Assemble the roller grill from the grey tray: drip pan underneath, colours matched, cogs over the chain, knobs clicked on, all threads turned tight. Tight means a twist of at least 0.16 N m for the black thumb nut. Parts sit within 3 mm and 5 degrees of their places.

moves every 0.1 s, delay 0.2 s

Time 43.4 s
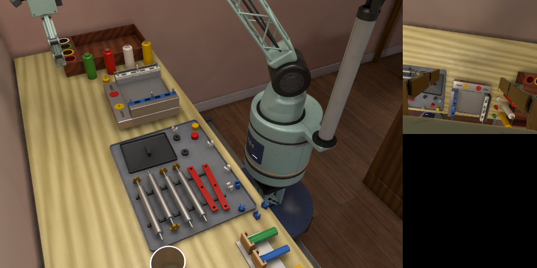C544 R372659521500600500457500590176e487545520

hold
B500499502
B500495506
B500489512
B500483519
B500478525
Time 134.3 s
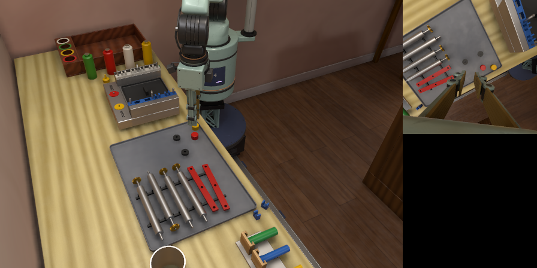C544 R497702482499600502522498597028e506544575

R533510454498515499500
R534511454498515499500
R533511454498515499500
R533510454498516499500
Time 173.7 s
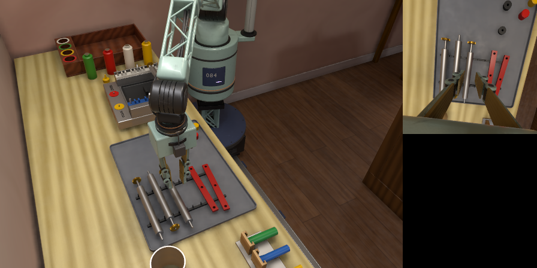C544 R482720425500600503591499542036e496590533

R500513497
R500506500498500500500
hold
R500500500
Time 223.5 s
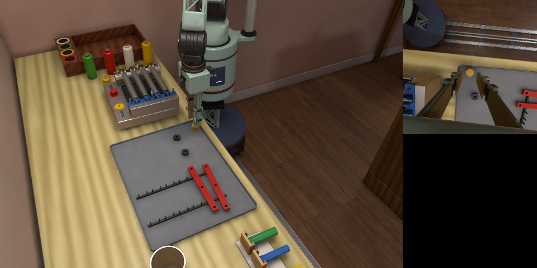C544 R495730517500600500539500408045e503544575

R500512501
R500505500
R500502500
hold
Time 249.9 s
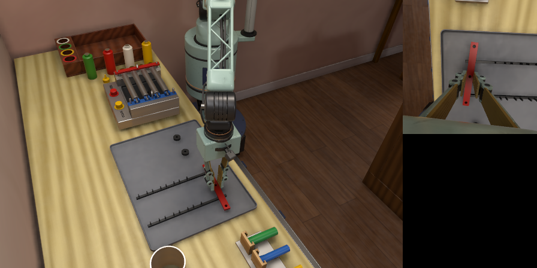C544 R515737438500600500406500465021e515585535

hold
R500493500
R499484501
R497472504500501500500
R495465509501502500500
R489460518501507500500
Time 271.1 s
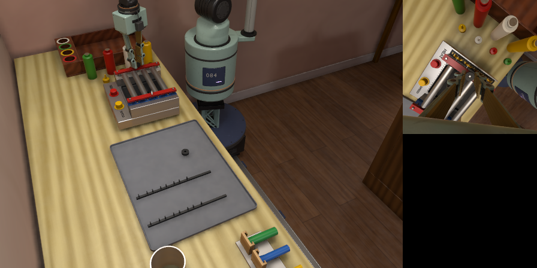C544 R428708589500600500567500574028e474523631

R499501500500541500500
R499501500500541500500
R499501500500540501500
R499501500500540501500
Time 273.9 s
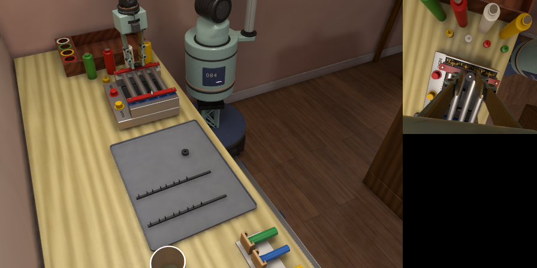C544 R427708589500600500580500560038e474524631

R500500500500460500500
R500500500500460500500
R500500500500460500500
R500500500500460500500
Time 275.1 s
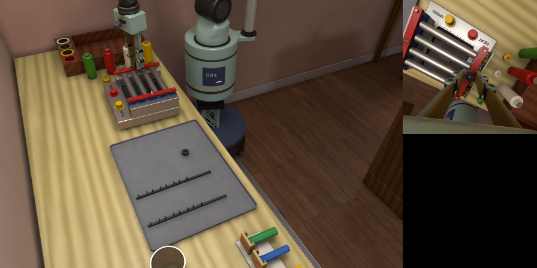C544 R427708589500600500424500565038e474524631

R500500499500461500500
R500500500500460500500
R500500500500460500500
R500500500500460500500
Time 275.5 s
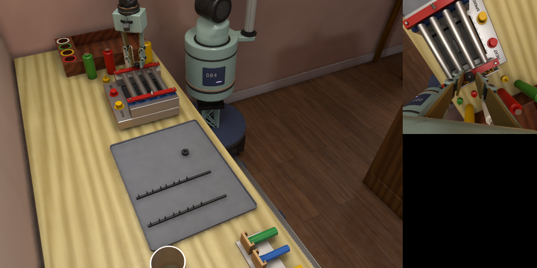C544 R427708589500600500401500512038e474524631

R500500500500460500500
R500500500500460500500
R500500500500460500500
R500500500500461500500
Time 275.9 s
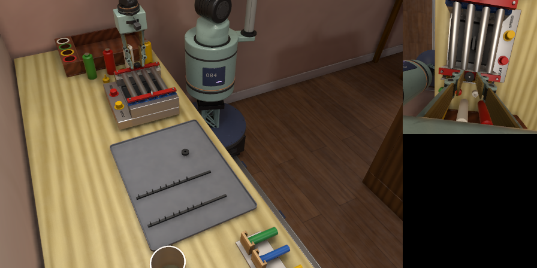C544 R427708589500600500411500454038e474524631

R500500500500461500500
R500500500500460500500
R500500500500460500500
R500500500500460500500
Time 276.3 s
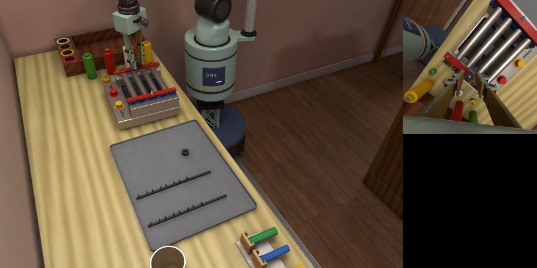C544 R427708589500600500452500412038e474524631

R500500500500460500500
R500500500500462500500
R500500500500469500500
R500500500500478500500
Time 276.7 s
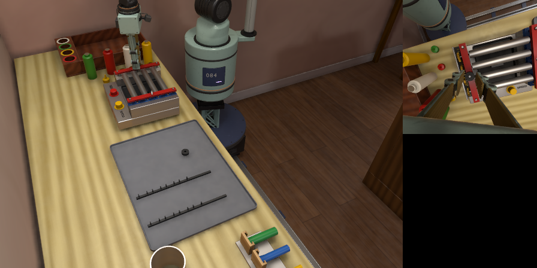C544 R427708589500600500511500401038e474524631

R500500500500489500500
hold
hold
R500500500500500500477
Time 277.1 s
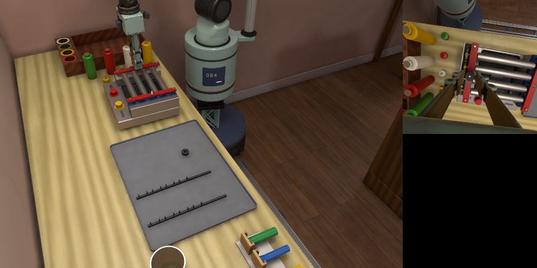C544 R427708589500600500544500410038e474524631

hold
hold
hold
hold
hold
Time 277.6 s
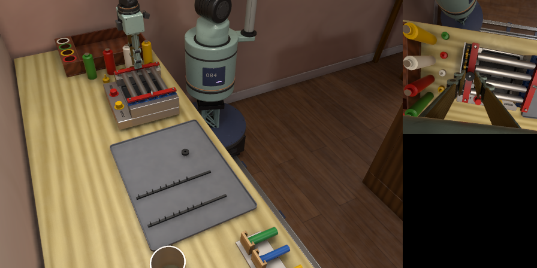C544 R427708589500600500544500410028e474524631

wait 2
R500500500500512500500
R500500500500524500500
R500500500500533500500
R500500500500537500500
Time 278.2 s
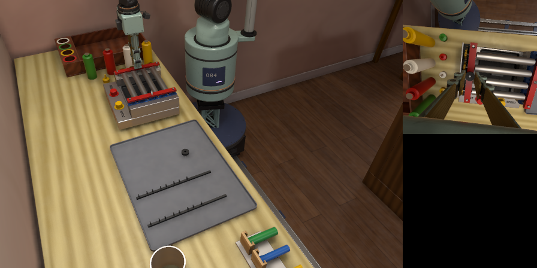C544 R427708589500600500533500406028e474524631

R500500500499539500500
R500500500500540500500
R500500500500540500500
R500500499499540500500
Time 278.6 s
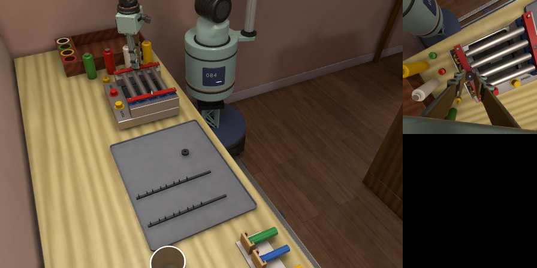C544 R427708589500600500478500402028e474523631

R500500499500540500500
R500500499500539500500
R500500499499539500500
R500500499500540500500
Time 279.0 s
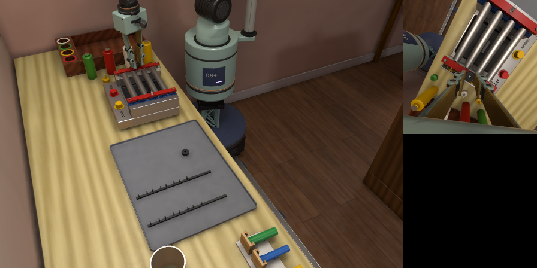C544 R427708590500600500427500431028e474524631

R500500499500540500500
R500500499499540500500
R499500499499540500500
R499500499500540500500
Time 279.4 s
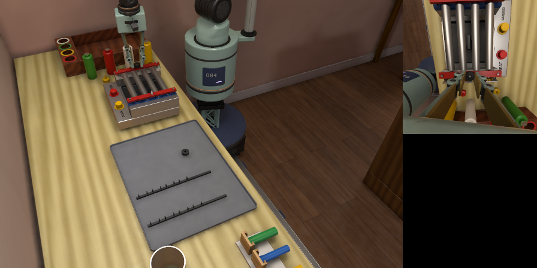C544 R428708590500600501401500484028e474524631

R499500499500539501500
R499500499499539501500
R499500499499540500500
R499500499500540500500
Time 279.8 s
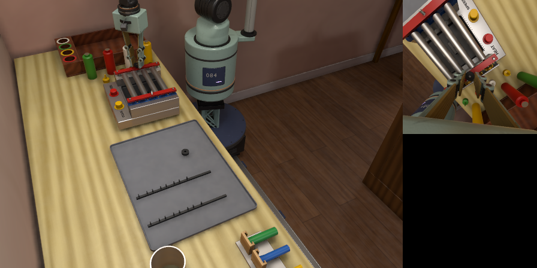C544 R428708590500600501409500541028e474524631

R499500499500540501500
R499500499499540501500
R499500499500540501500
R498500499500540500500
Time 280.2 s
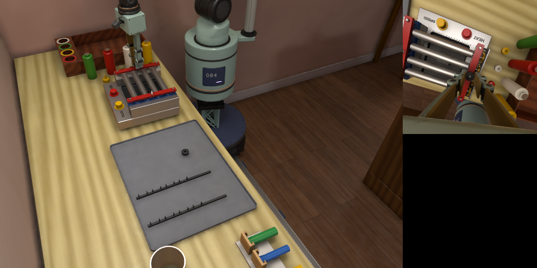C544 R428708590500600500448500585028e474524631

R498500499500539500500
R499500500500539501500
R499500500500540501500
R499500500499540501500
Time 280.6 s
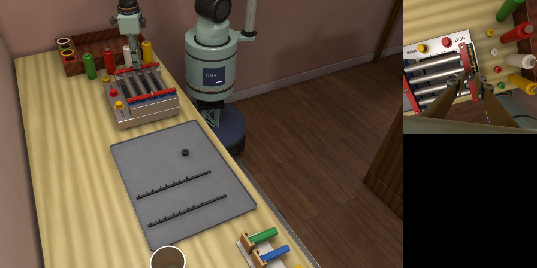C544 R428708589501600501504499600028e473524631

R499501500500540500500
R499501500500540500500
R499501500500540500500
R499501500500539501500
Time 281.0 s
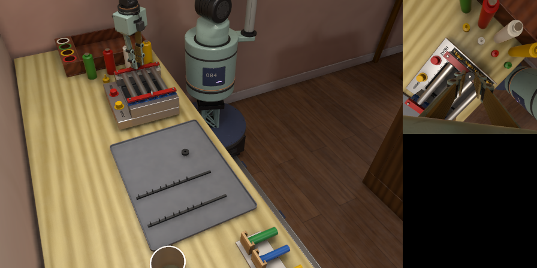C544 R428708589501600501560499580028e473524631

R499501500500539501500
R499501500499540500500
R499501500500540500500
R499501501500540501500
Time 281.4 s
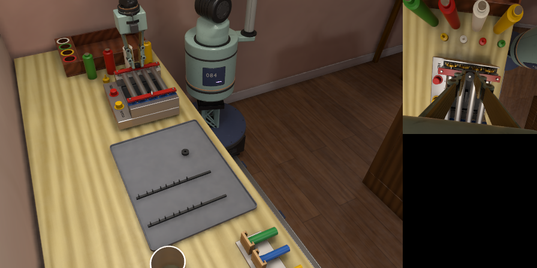C544 R428708589501600500594499534028e473524631

R499501501500540501500
R499501501500538500500
R500501500500532500500
R500501500500523501500
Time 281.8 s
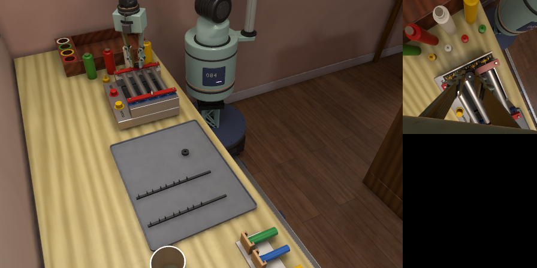C544 R427708589501600500597499475028e473524631

R500501500500513500500
hold
hold
R500500500500500500500
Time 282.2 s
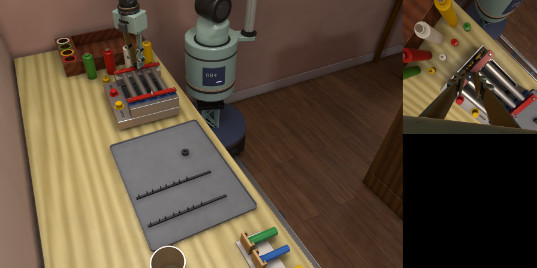C544 R427709589501600500585499448028e473524631

hold
hold
hold
R500500500500500500511
hold
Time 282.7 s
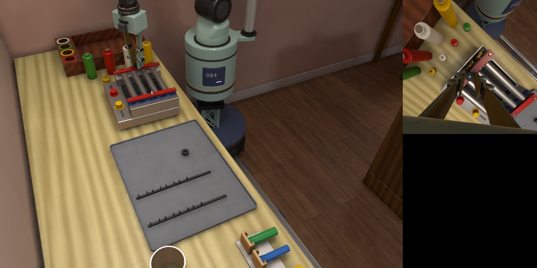C544 R427709589501600500585500448027e473524631

hold
hold
R500500500500499500500
R500500500500490500500
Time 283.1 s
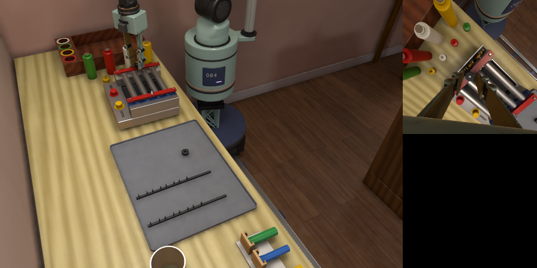C544 R427709589501600500585500448039e473524631

R500500500500479500500
R500500500500469500500
R500501500500463500500
R500500500500460500500
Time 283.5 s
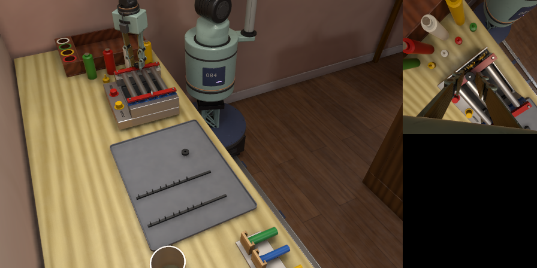C544 R427709589500600500594500467039e473524631

R500500500500460500500
R500500500500460500500
R500500500500460500500
R500500500500460500500
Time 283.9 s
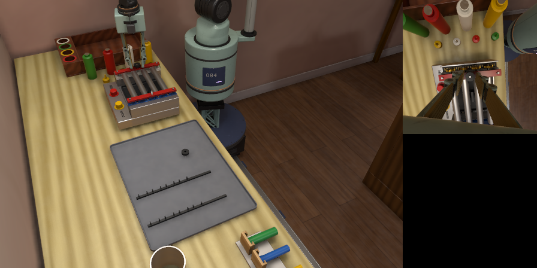C544 R427709589500600500597500525039e473524631

R500500500500460500500
R500500500500461500500
R500500500500461500500
R500500500500460500500
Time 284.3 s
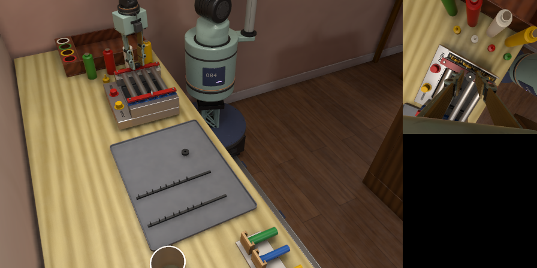C544 R427709589500600500566500575039e473524631

R500500500500460500500
R500500501500460500500
R500500500500460500500
R500500500500460500500
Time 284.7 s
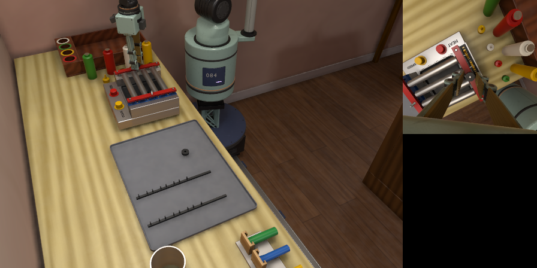C544 R427709589500600500513500599039e473524631

R500500500500461500500
R500500500500461500500
R500500500500460500500
R500500500500460500500
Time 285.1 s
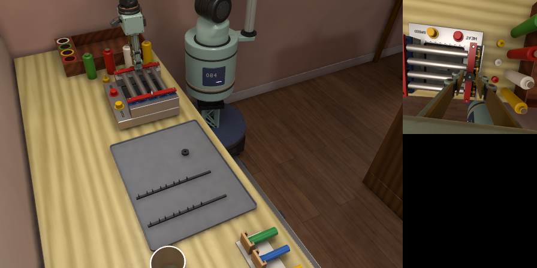C544 R427709589500600500455500590039e474524631

R500500500500460500500
R500500500500460500500
R500500500500460500500
R500500500500461500500
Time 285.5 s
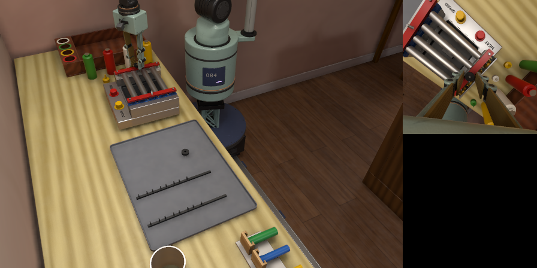C544 R428709589500600500413500549039e473524631

R500500500500461500500
R500500500500460500500
R500500500500460500500
R500500500500460500500
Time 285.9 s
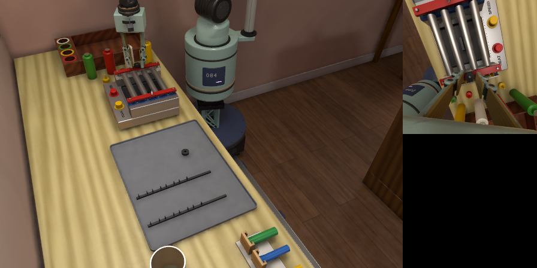C544 R427709589500600500400500492039e473524631

R500500500500460500500
R500500500500460500500
R500500500500460500500
R500500500500460500500
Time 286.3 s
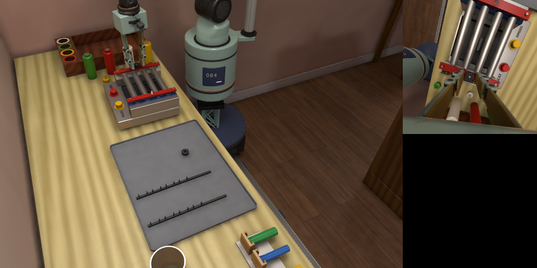C544 R427709589500600500422500437039e473524631

R500500500500460500500
R500500500500461500500
R500500500500461500500
R500500500500460500500
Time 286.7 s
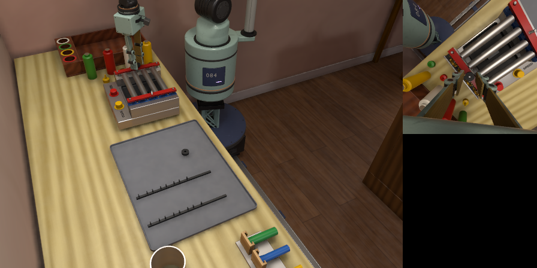C544 R427709589500600500471500404039e473524631

R500500500500461500500
R500500500500468500500
R500500500500476500500
R500500500500486500500
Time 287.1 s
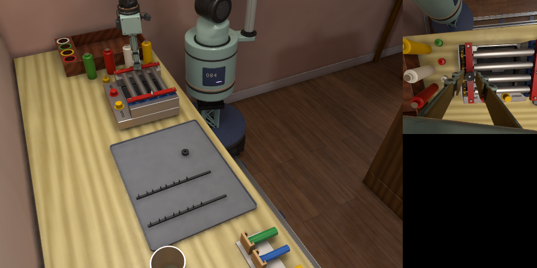C544 R427709589500600500528500404039e473524631

hold
hold
R500500500499501500477
hold
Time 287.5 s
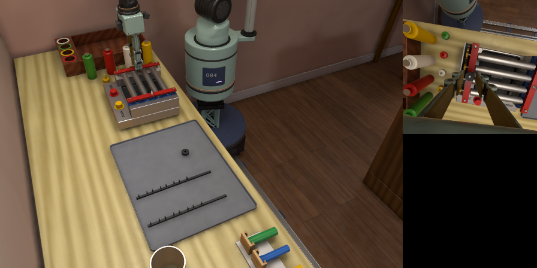C544 R427709589500600500545500411039e473524631

R500500501500500500500
hold
hold
hold
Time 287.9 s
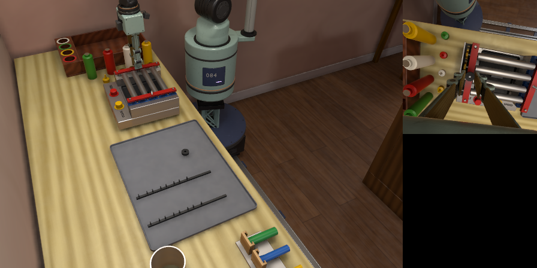C544 R427709589500600500544500410029e473524631

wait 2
R500500500500512500500
R500500500500524500500
R500500500500533500500
R500500500500537500500
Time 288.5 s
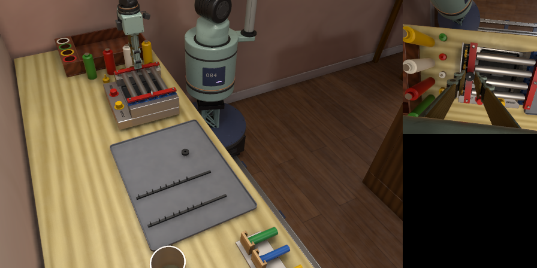C544 R427709589500600500533499406029e473524631

R500500500500539500500
R500500499500540500500
R500500499500540500500
R500500499500540500500
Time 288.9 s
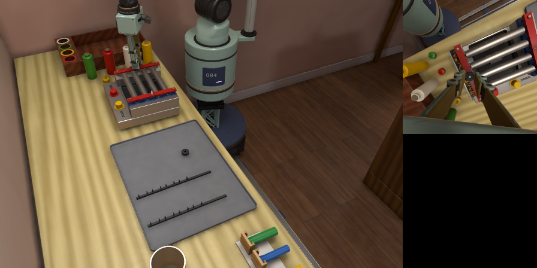C544 R427709589500600500479500402029e473524631

R500500499500540500500
R500500499500540500500
R500500499500539500500
R500500499500539500500
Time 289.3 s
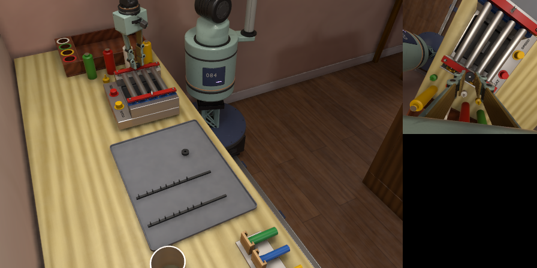C544 R427709590500600500428500431029e474524631

R500500499500540500500
R499500499500540500500
R499500499499540500500
R499500499499540500500
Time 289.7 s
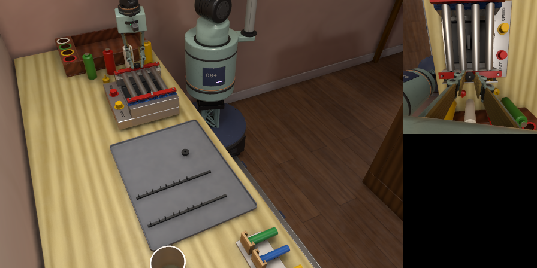C544 R428709590500600500401500483029e474524631

R499500499500539500500
R499500499500539500500
R499500499499540500500
R499500499499540500500
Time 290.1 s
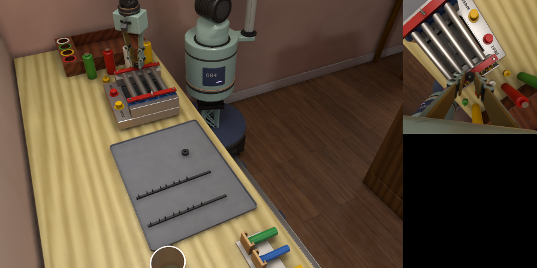C544 R428709589500600501409499541029e474524631

R499500499500539500500
R499500499500540500500
R499501499499540500500
R499501499499540500500
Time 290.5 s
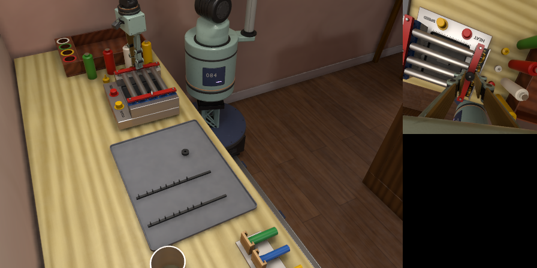C544 R428709589500600501447500585029e473524631

R499501499500539501500
R499501500500539501500
R499501500500540500500
R499501500500540500500
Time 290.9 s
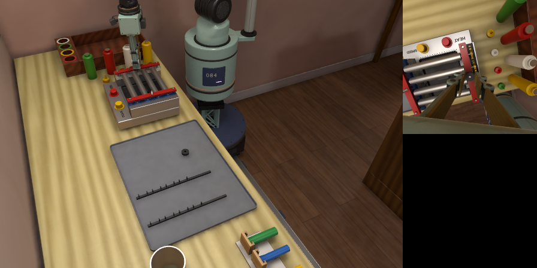C544 R428709589500600500503500600029e473524631

R499501500500540500500
R499501500500539501500
R499501500500534500500
R499501500500528500500
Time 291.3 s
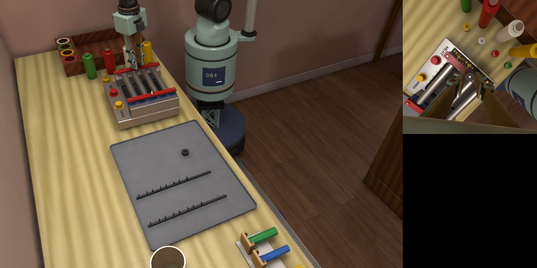C544 R428709589501600500559499581029e473524631

R499500500500526500500
R499500500500526501500
R499500500500526501500
R499500500500525500500
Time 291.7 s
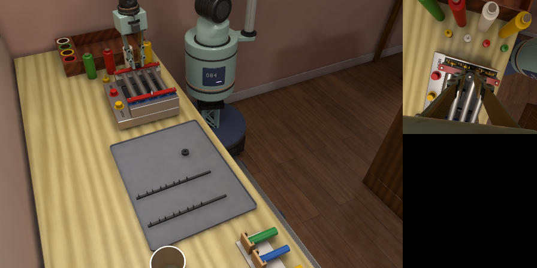C544 R428709589501600500587499548029e473524631

R499500500500525500500
R499500500500526501500
R499500500500526501500
R499500500500525500500
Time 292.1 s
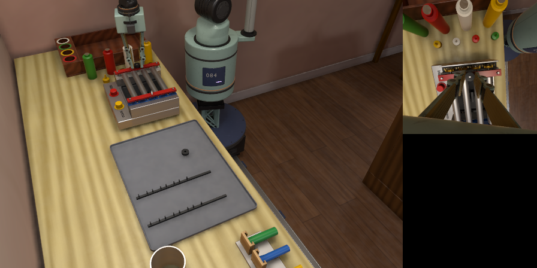C544 R428709589501600500599499512029e473524631

R500500500500525500500
R500500500500525501500
R500500500500526501500
R500500500500524500500
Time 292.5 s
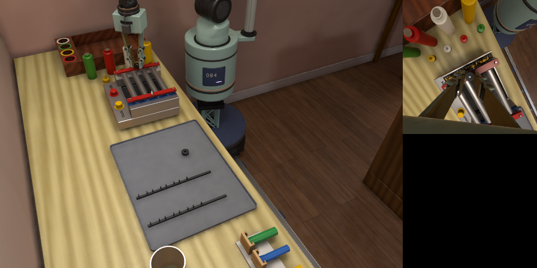C544 R428709589500600500597500474029e473524631

R500500500500516500500
R500500500500507500500
R500500500500502500500
hold
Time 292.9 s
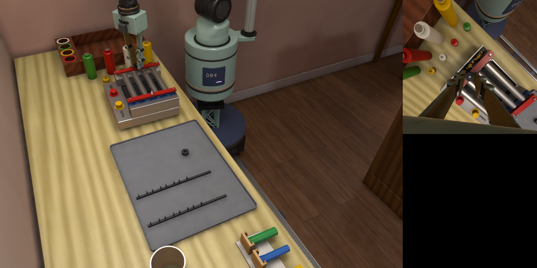C544 R427709589500600500585500448029e473524631

hold
R500500500500500500510
hold
hold
